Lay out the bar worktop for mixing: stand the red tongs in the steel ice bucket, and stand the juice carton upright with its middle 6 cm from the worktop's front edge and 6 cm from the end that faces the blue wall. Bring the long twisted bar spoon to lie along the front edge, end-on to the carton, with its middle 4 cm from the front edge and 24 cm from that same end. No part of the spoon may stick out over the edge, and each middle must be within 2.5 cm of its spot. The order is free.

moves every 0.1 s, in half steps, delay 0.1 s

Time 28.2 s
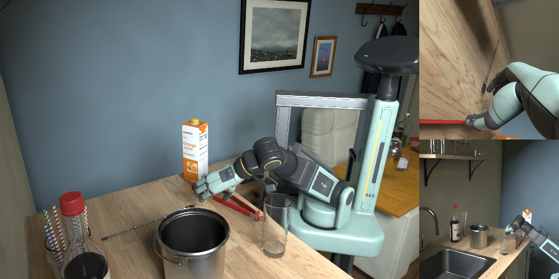C521 R499616444476578558409501459058t534511624i521585626m504585625r488585622e551588443

R524482518468482481500t484497501
R524484518467482479500t485498501
R524486518466482477500t489499500
R522488519466480477500
R524488518466480477500
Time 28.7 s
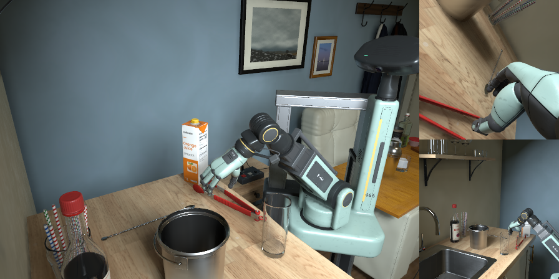C521 R505612447483593533415503447060t519509625i521585626m504585625r488585622e551580457

R524490518467482479500
R520490515469484480500
R517492515473484482500
R512492511478488486500
R509494506485492488500
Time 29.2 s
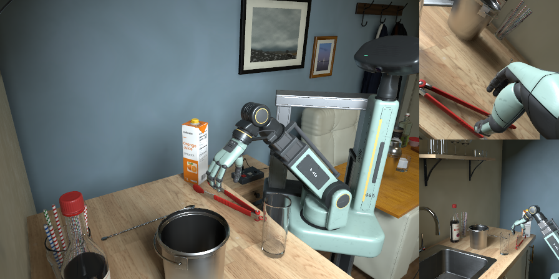C521 R510610451495600507425501434060t516509625i521585626m504585625r488585622e548577473

R506498501491496494500
hold
R502500499
hold
hold
R499508498
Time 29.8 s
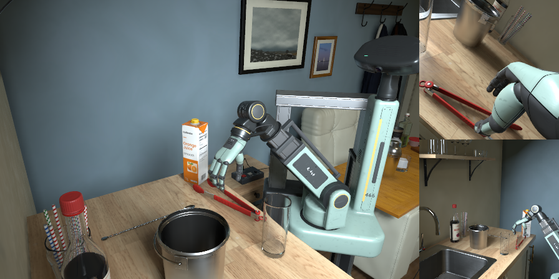C521 R512609451500600499427499431060t516509625i521585626m504585625r488585622e547577477

R499516498
R499530498
R499542498500502500500
R499552498
R502554499500504500500
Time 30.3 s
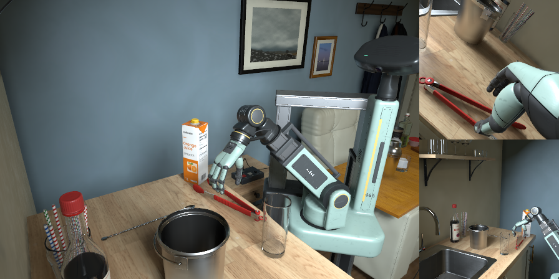C521 R512614451500600499427500432060t516509625i521585626m504585625r488585622e547581477

R501548497
R502538499
R499526498
R499516498
hold
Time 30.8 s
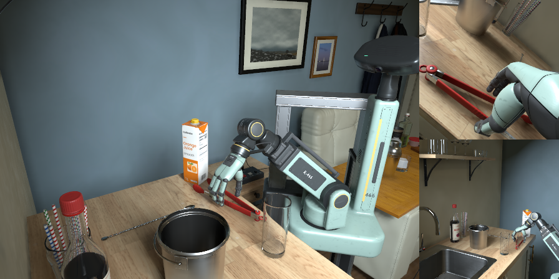C521 R512624451500600499426500433060t516509625i521585626m504585625r488585622e549590477

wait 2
Rt499500500i500499500m500498500r500498500
Rt499504500i500496500m500495500r500495500
Rm500495500r500495500
Ri500496500m500495500r500495500
Rt500503500i500495500m500495500r500495500
